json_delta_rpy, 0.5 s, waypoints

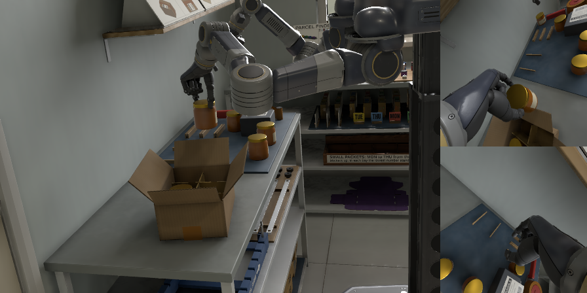R 497 -382 312, 0 0 -100, 100 -5 0, 22, tips 15 21 124, 15 73 125, 6 44 74, -10 40 66, -22 39 59. L 530 -47 278, 1 0 -100, -66 75 -1, 38, tips 14 -10 124, 16 -83 126, 6 -45 64, -10 -42 57, -22 -41 52. Base. Camera 297 1455 668, 12 -94 -33, -99 -9 -11

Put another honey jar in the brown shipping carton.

{"right": {"position": {"x": -0.3, "y": -0.1, "z": -0.2}, "thumb": {"thumb_x": 0.1, "thumb_y": -0.1, "thumb_z": 0.0}, "index": {"index_x": -0.6, "index_y": 0.5, "index_z": -0.1}, "middle": {"middle_x": 0.0, "middle_y": 0.0, "middle_z": 0.1}, "ring": {"ring_x": 0.0, "ring_y": 0.0, "ring_z": 0.2}, "little": {"little_x": 0.2, "little_y": 0.0, "little_z": 0.0}}, "left": {"position": {"x": -16.4, "y": 134.3, "z": -2.9}, "rotation": {"roll": -0.2, "pitch": 0.3, "yaw": 4.7}, "grip": 0.24, "thumb": {"thumb_x": 3.0, "thumb_y": -37.0, "thumb_z": -9.0}, "index": {"index_x": 3.0, "index_y": 37.0, "index_z": -9.0}, "middle": {"middle_x": 0.0, "middle_y": 0.0, "middle_z": -0.6}, "ring": {"ring_x": -0.3, "ring_y": -0.7, "ring_z": -0.4}, "little": {"little_x": 0.3, "little_y": 0.0, "little_z": -0.3}}, "base": {"forward": -0.1, "left": -0.2, "turn_left": 0.0}}
